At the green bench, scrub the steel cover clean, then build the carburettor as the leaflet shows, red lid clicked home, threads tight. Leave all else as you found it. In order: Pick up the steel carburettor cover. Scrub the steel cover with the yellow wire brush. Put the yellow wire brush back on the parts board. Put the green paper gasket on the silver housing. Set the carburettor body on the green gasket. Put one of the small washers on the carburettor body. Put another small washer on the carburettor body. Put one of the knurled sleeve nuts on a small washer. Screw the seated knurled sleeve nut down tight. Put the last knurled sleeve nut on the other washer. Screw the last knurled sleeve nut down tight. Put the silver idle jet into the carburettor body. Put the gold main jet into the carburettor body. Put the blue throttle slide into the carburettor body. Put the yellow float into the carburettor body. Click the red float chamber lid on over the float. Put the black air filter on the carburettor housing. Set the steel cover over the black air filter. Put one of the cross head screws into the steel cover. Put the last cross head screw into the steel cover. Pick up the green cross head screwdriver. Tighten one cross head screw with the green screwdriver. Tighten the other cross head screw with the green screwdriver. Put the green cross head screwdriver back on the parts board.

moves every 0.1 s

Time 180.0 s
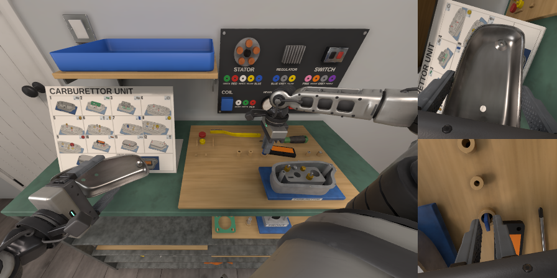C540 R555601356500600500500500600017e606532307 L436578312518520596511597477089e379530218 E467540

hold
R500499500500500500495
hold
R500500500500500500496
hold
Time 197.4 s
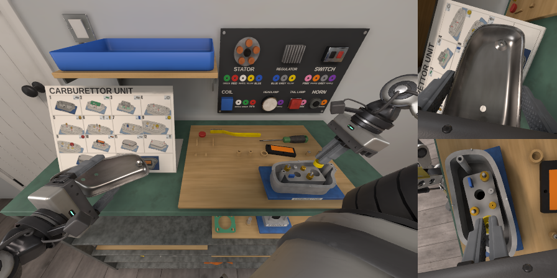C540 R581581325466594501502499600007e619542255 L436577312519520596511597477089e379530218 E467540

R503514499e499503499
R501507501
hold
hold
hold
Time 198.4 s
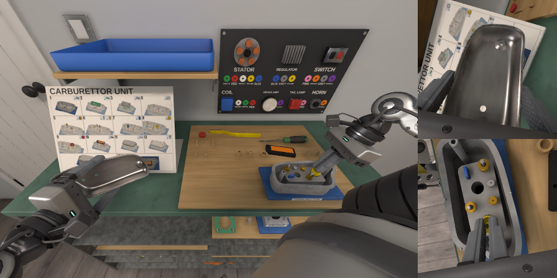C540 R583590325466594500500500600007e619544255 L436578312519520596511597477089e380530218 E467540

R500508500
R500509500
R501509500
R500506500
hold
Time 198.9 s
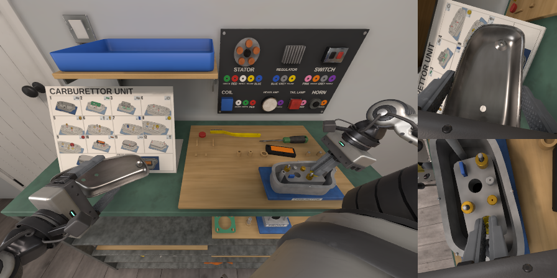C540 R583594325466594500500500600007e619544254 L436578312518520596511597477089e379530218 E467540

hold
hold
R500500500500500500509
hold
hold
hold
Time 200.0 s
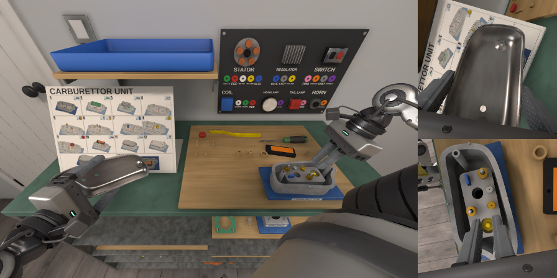C540 R581585326466594500500500600016e619543256 L436578312518520596511597477089e379531218 E467540

R466487528502501502500
R455494535502501503500
R451498537502501503500e496492550
R451500537502501502500e492492552
R450501537502501502500
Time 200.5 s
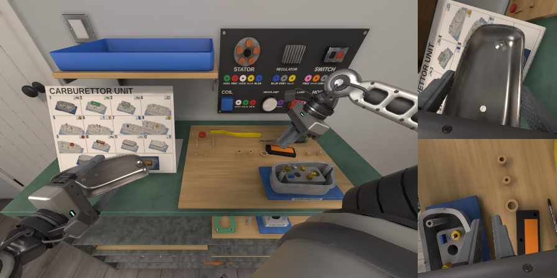C540 R557581345462592504502497600016e618539280 L437577312518520596511597477089e379530218 E467540

R450504536502501502500
R450508534503501503500
R450511534503501503500
R450513533503501503500
R450514533
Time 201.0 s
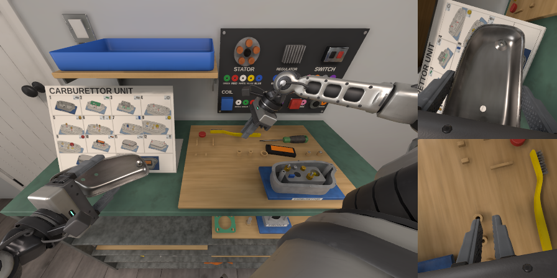C540 R530586363458590508503493600016e606531306 L436577312518520596511597477089e379530218 E467540

R450515533502502502500e462489541
R450515533503502503500e460491539
R450514533e457494535
R452515532503501502500e453499533
R453514532503501502500
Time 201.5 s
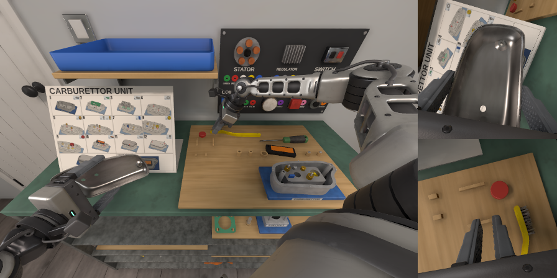C540 R504594379455589512506490599016e584528326 L437578312518520596512597477089e380530218 E467540

R461511527503501502500
R472508519502501502500
R485505512
R493503506
hold
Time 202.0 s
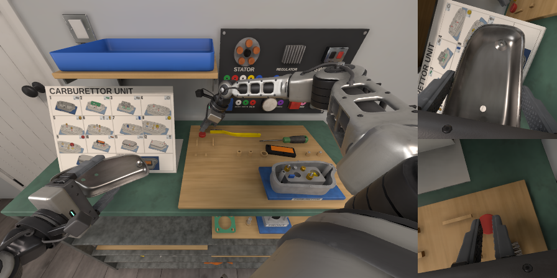C540 R493597387453587514507488599016e570530333 L436577312519520596511597477089e379530218 E467540

hold
hold
R500500500500500500531
hold
hold
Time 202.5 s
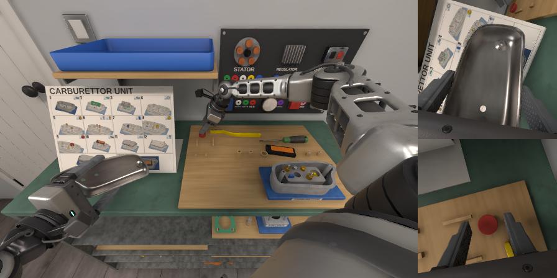C540 R492597387453587514507488599047e570530333 L436578312518520596511597477089e380530218 E467540

hold
R500504500497499496500
R500512500491496489500
R499517500489495487500
R499517500493496492500
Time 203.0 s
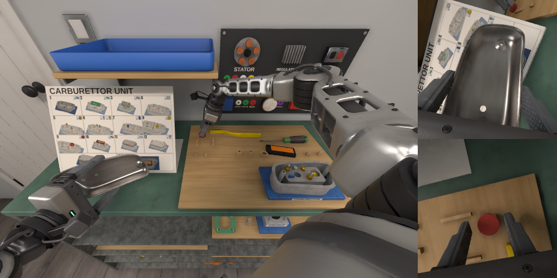C540 R492602387465594501501499600047e561531335 L437578312518520596512597477089e380530218 E467540

R501513500
hold
hold
hold
R500500500500500500460
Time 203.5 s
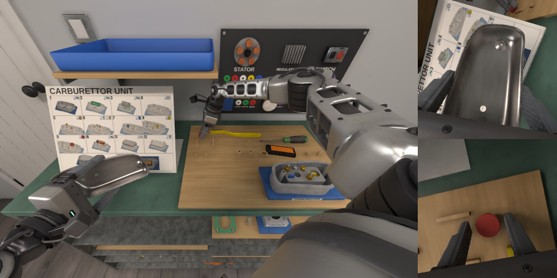C540 R492605387466594500500500600047e559533336 L436577312519520596511597477089e380530218 E467540

R500500500500500500460
R500500500500500500468
hold
R502495498
R504486496500500501500
R514480490500500503500
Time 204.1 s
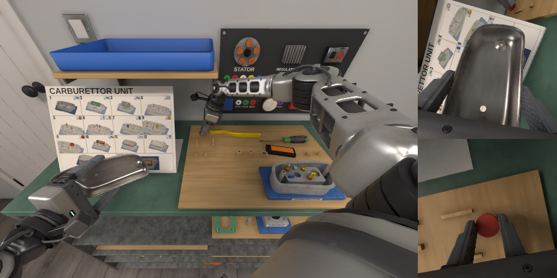C540 R494601386465594501500499600031e561532335 L437578312519520596512597477089e380530218 E467540

R528480480500500505500
R540480472499500505500
R545480468499500502500
R546480466
R547480466
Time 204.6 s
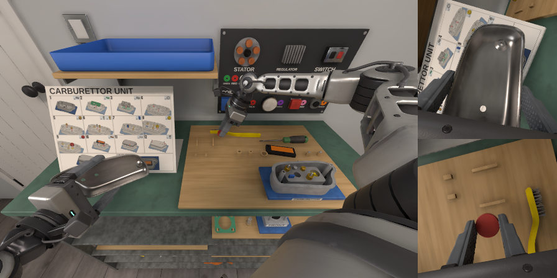C540 R513591372460592501500499600031e587528324 L436578312519520596512597477089e380530218 E467540

R547480467499500498500
R547480467
R547481467
R547482467499500498500
R547483466e527517454
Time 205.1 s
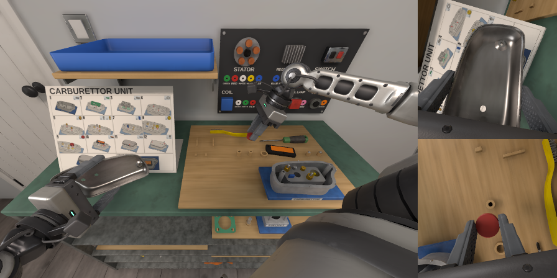C540 R537581355462593501501499600031e609532303 L436577312519520596511597477089e379530218 E467540

R548486466499499498500
R550492466
R551497466499500498500
R551502467e511518448
R551507467500499498500e506517448
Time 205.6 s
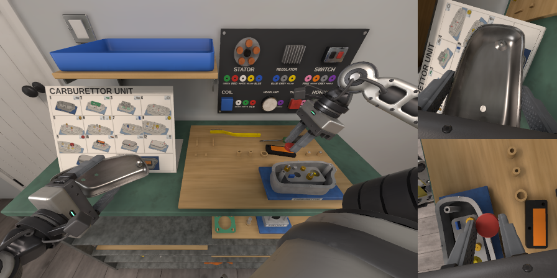C540 R566578335465594501501500600031e618542276 L437577312519520596511597477089e380530218 E467540

R549511469e502514451
R545514472499500499500e499511456
R534516479
R518518489
R506516496
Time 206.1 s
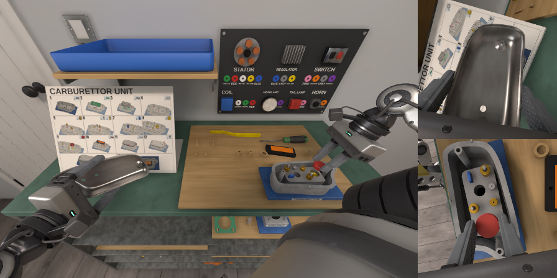C540 R582585324466594500501500600031e618547256 L436578312518520596511597477089e379530218 E467540

R502509499
R501503500
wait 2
R500500500
hold
R500503501
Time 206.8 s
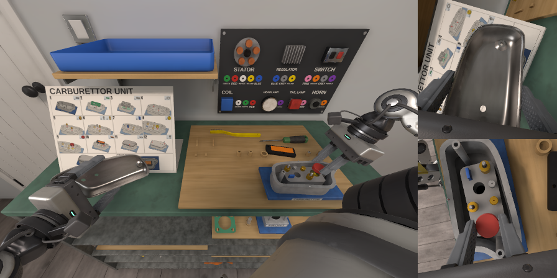C540 R583588324466594500501500600031e618547255 L436578312519520596511597477089e379530218 E467540

R500507501
R501510502500499500500
R501509501
R500507501
R500506500501500500500
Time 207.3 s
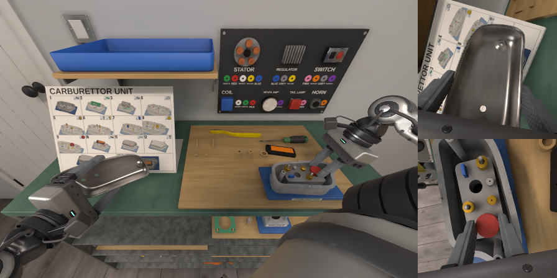C540 R583592325466594500500500600031e618547255 L436578312519520596511597477089e379530218 E467540

R500505500
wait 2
R500504500
R500507500e499504500
R500510500e499505500
R500513500
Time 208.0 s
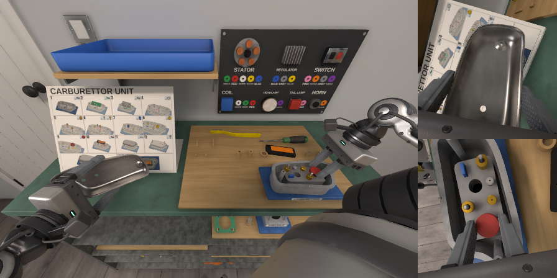C539 R583593325465594501500499600031e618548255 L437578312519520596512597477089e380530218 E467540

hold
hold
hold
R500506500
R500501499
R500500499
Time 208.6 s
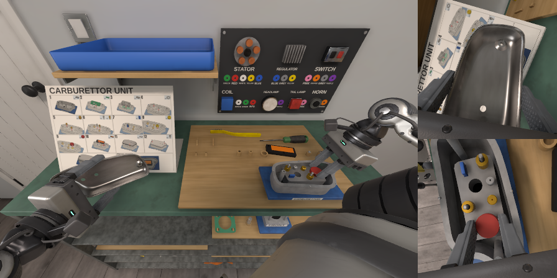C540 R583593325465594500500500600031e618548254 L436577312519520596511597477089e380530218 E467540

hold
hold
hold
R500500499500500500511
hold
hold
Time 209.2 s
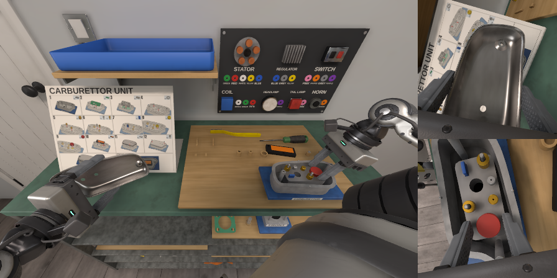C540 R583593324466594500500499600042e618548254 L436577312518520596511597477089e379530218 E467540

hold
R500495501
R500486501
R499479505e501498508
R497476512500500501500e502497515
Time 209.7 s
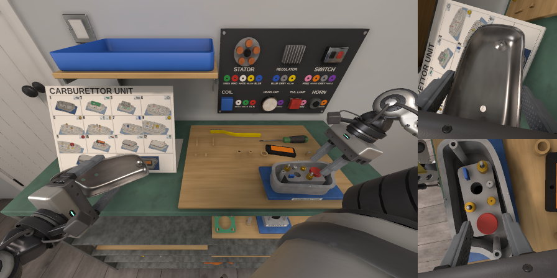C540 R583587326465594501500499600042e618547256 L436577312518520596512597477089e379530218 E467540

R494481525e502495530
R490492541e502490543
R488506550500503495500e499486551
R489520550500508486500e495482553
R490529545499511480500e491480552
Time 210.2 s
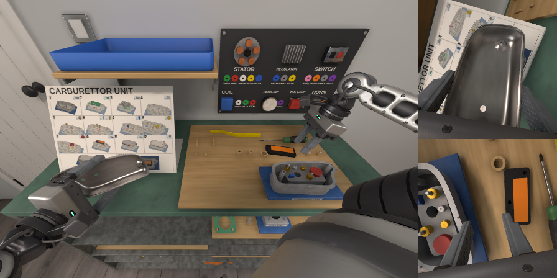C540 R578588348477597502507500600042e618541278 L436577312518520596511597477089e379530218 E467540

R491532539498511479500e486479553
R492528532499510483500e484484545
R494521522499507488500
R497512513500505493500
R499506506
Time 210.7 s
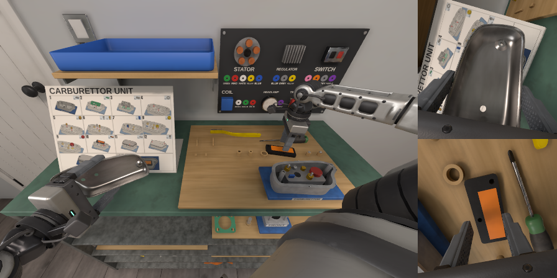C540 R574599361500600500520500598042e611534298 L437577312519520596511597477089e380530218 E467540

R500502502500501499500
hold
R500500500
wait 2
R501509500500499500522
R501516500
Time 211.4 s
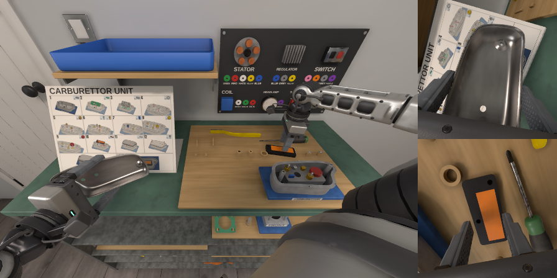C540 R574600361500600500520500598051e610534299 L436577312518520596511597477089e380530218 E467540

R501518500
R501516500
R500510500
hold
hold
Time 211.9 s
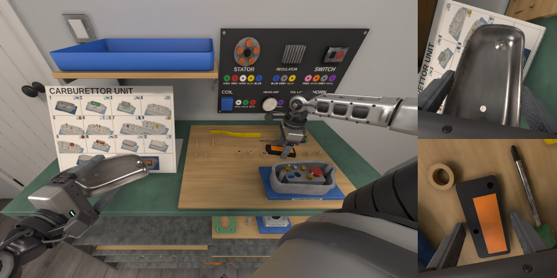C540 R575607361500600500520500598064e610533301 L436577312518520596511597477089e379530218 E467540

hold
R501499500500500500495
hold
R500500500
R500500500500500500495
hold
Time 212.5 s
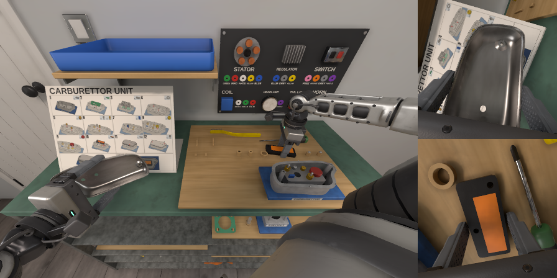C540 R575607361500600500520500598054e610533301 L436577312518520596511597477089e379530218 E467540

R500500500500500500495
hold
R500500500500500500495
hold
hold
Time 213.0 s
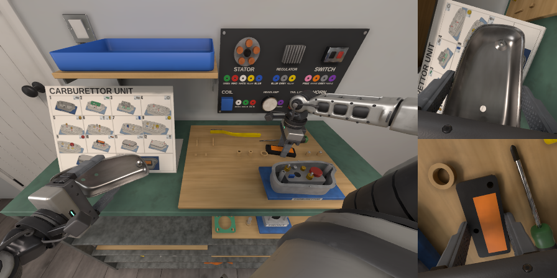C540 R575607361500600500520500598047e610533301 L436577312518520596511597477089e379530218 E467540

R500496499
R500488499500500500495
R500478496500499500500
R500470490500497500500
R500466479500495500500
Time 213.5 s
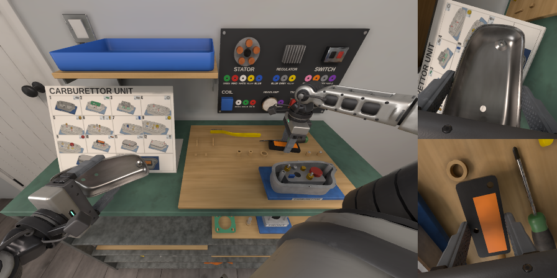C540 R575597358500600500517500599047e612534297 L436577312519520596511597477089e380530218 E467540

R501465467500494500500e512512472
R501468457499494500500e514514465
R501473453499493501500e511512465
R501482451499493500500e509511464
R500493452499494500500e509505461
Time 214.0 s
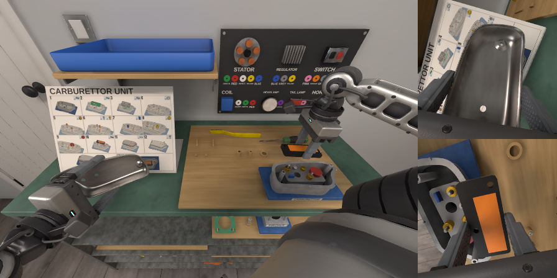C540 R575583335500600501505499600047e618540280 L436578312519520596511597477089e379530218 E467540

R500500459499495500500e507499465
R501503471499496500500
R500503483
R500502491499499500500
hold
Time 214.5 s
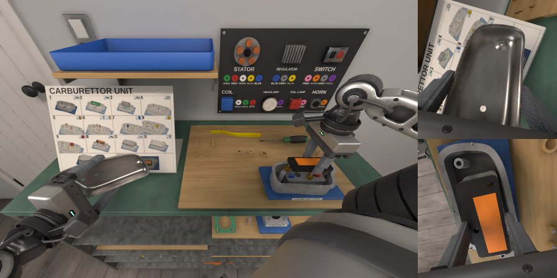C540 R575584324500600500500500600047e620540268 L437577312519520596511597477089e379530218 E467540

hold
hold
R500505500
R500509501501499500500
R501510501
R501508500
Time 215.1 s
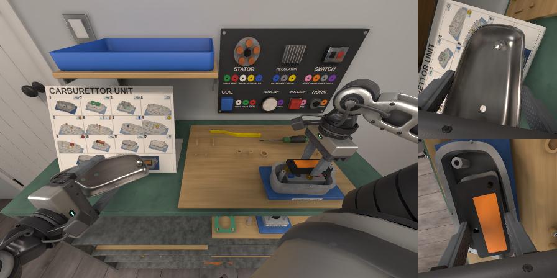C540 R575586324500600500499500600047e620540267 L436577312518520596511597477089e379530218 E467540

R500509500
R499510500
hold
R500502500
hold
hold
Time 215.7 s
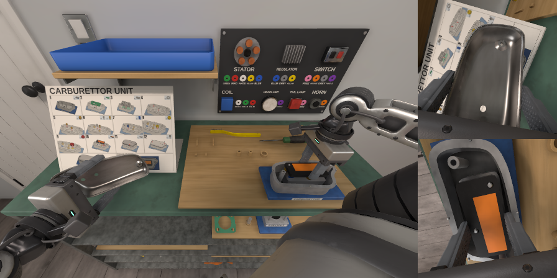C540 R575590324500600501499500600047e620539267 L436577312518520596511597477089e380530218 E467540

R500500500
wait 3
R500500500500500500540
R500500500500500500540
R500500500500500500540
R500500500500500500523
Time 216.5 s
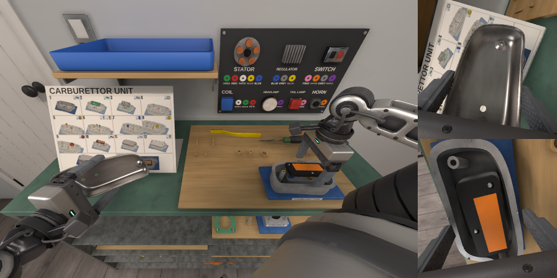C540 R575590324500600500499500600096e620539267 L436577312519520596511597477089e379530218 E467540

hold
hold
R500496500 L505499501502501502500
R500487500 L516496502506505505500
R494477501498500503500 L530493505510509510500
R480469503493500510500 L545490507515513514500
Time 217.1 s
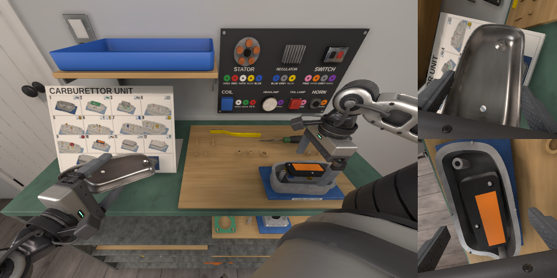C540 R574585324499600499499501600110e620539268 L443576313524515596503599484089e381532222 E467540

R465464505489499517500 L555488508519516517500
R454461506485497523500e494491537 L559488508520517519500e518509542
R449460506484495526500 L560488507520517520500e521504542
R448460507484493527500 L560489506520517520500e525500542
R448458507484492527500 L560489506521518519500e526498539
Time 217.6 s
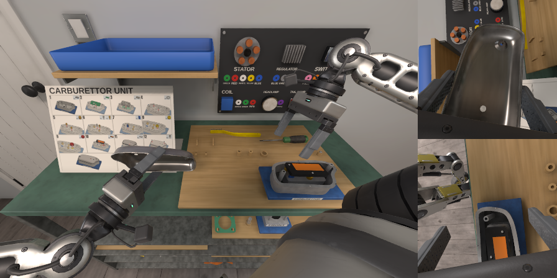C540 R554567327465591477490521597110e616535287 L470570317548496588473594520089e390535243 E467540

R449458507484491527500 L560490506521518519500e529495538
R451461505486490525500 L560491506520517519500e531491536
R456471501489491521500 L559490505520517520500e534487534
R464484496493494515500 L558490505520517520500e536484531
R476499492497497508500 L557492505520517519500e540483529
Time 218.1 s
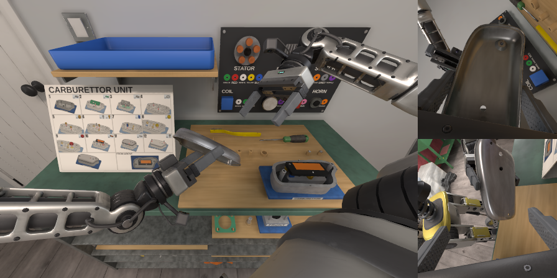C540 R527547328438559448461534586110e608531304 L505565320579489561457561567089e408530262 E467540

R486506490 L552493504518515517500
R494507494 L540496503513511513500
R497503498 L526496502509507509500
R499501499 L511498501504504504500
L502499501501501501500
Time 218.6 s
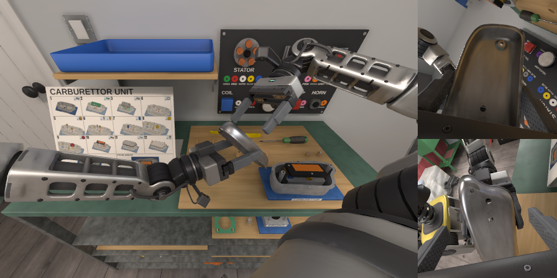C540 R523550326437557447459533585110e608531304 L524563322590496543461535585089e422525270 E467540

hold
L500499500
hold
R498502499500500499500
R492508495500500498500
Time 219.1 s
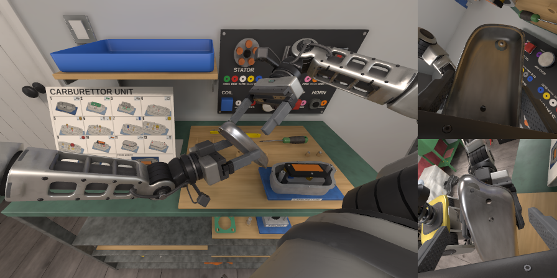C540 R523551326437558448460533585110e608531304 L524563322590496543461535585089e422525270 E467540

R486513491501500498500
R485514489501500498500
R486513489
R488512490
R491509492
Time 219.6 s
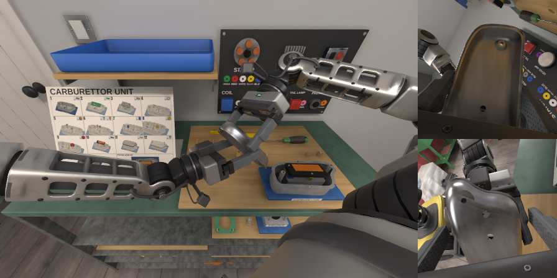C540 R515558320439560448460534585110e607531305 L524563322590496543461535585089e422525270 E467540

hold
R499501499
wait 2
R500500500500500500460
R500500500500500500460
R500500500500500500460
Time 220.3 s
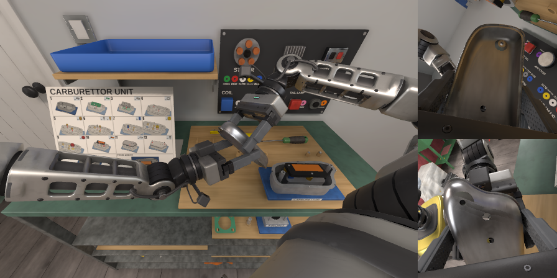C540 R515559319439560448460534585091e607531306 L524563322590496544461535585089e422525270 E467540

R500500500500500500490
R500500500500500500490
R500500500500500500490
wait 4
L500500500500500500521
hold
hold
hold
R502497502 L496501498
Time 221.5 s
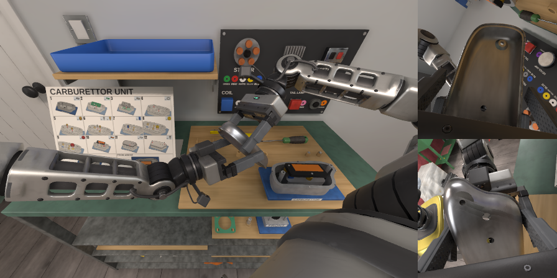C540 R515559319439560448460534585091e607531306 L524563322590496544461535585110e422525270 E467540

R508491507 L488501494
R514486513501505498500 L479501490
R517482519502517495500 L472501487500500499500e480493488
R521480523502531492500 L468503486497499495500
R526481525502543489500 L466504487490497488500
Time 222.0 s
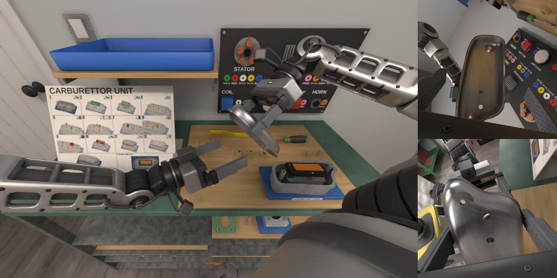C540 R522551327433565465484534593091e611532299 L512563316589494544461538584110e413523265 E467540

R532485525501549487500e518512461 L465506489485494481500
R538492520499551486500e514513464 L466508492482493476500
R542497515497552487500e512508464 L468508494481493474500
R545503509495552487500e509503468 L469508494481493474500e477538475
R546507504492552488500e506499474 L469508494481492475500
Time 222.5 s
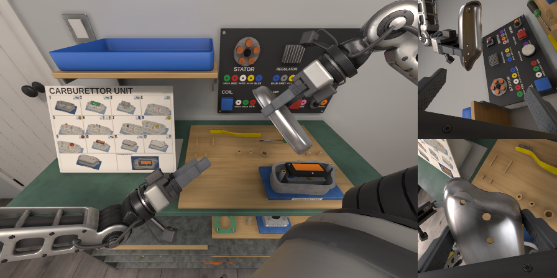C540 R543547337446581524571528564091e618537279 L495567312577476559476575562110e400538254 E467540

R545514500490552489500e505496478 L470509495481492477500
R543520496488552491500e504493482 L474508496484494480500
R540526492487552493500e502489486 L480506497488496484500
R535529488486552495500e502488490 L487504498493497490500
R532532486485551497500e500488493 L495502499497498495500
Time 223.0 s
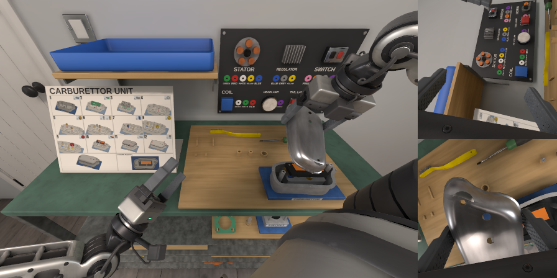C540 R563557335487592537596520483091e620533270 L483571310562470573498592539110e394547245 E467540

R529534484485551500500e500488495
R527534483485552503500e500491494 L500499501500500500500
R525534483486551505500e500494492
R522533484487549507500e501496488 L500500500
R518530486490543508500e500499487
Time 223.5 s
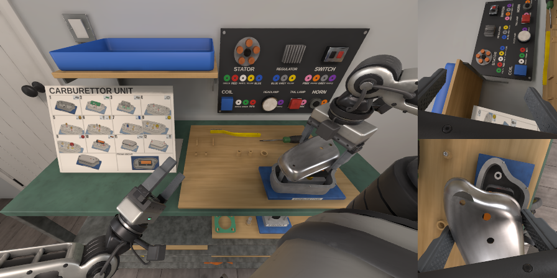C540 R579577325507599508533505406091e620528265 L482571310560470574500593537110e394548245 E467540

R512524490493531506500
R507516494496518504500
R503508497498509502500
R501503499
hold
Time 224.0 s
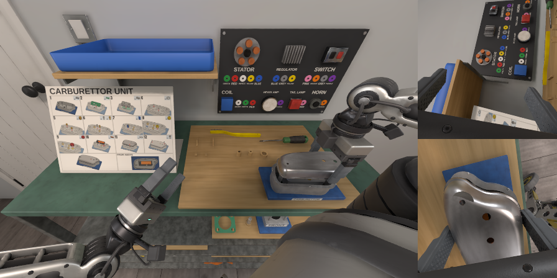C540 R582585322501600499500499400091e620529262 L482571310560470574500593537110e394548245 E467540

R500499500
R500499500500500501500
hold
hold
R499504500500500501500
